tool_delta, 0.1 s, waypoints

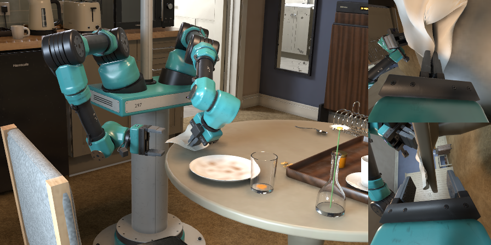R -70 569 1687, 95 0 -30, -1 100 -1, 70. L 48 532 1594, -43 75 50, 50 66 -56, 2. Camera 554, 1 28 96, 100 -2 0

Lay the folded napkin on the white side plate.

R501500503500500500500 L500500500500500500498
